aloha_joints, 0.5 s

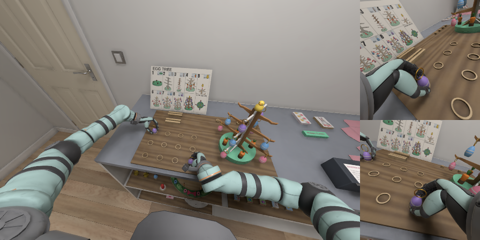R joints 46 32 -75 119 33 -97 150, 389 11 30, 14 48 -87, 96 -28 0, 23, tips 13 21 104, 20 57 105, 5 56 105. L joints 45 48 -40 61 125 -66 -7, 554 253 29, -26 -43 -87, -86 52 0, 24, tips 13 -20 104, 20 -55 105, 5 -57 105. Torso joints 301. Base. Head 10 41. Camera 113 15 583, 70 13 -70, 17 -99 -1
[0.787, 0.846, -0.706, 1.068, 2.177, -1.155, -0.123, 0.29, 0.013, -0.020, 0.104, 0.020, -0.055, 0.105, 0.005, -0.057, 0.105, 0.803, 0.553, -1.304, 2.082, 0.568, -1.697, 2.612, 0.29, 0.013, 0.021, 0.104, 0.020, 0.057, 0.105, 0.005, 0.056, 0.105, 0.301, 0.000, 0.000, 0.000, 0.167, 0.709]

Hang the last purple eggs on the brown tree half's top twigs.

[0.816, 0.955, -0.760, 1.340, 2.025, -0.993, 0.185, 0.10, 0.013, -0.024, 0.103, 0.020, -0.053, 0.105, 0.005, -0.055, 0.105, 0.948, 0.642, -1.187, 2.194, 0.945, -1.743, 2.519, 0.10, 0.013, 0.025, 0.104, 0.020, 0.054, 0.105, 0.005, 0.053, 0.104, 0.301, 0.000, 0.000, 0.000, 0.167, 0.708]
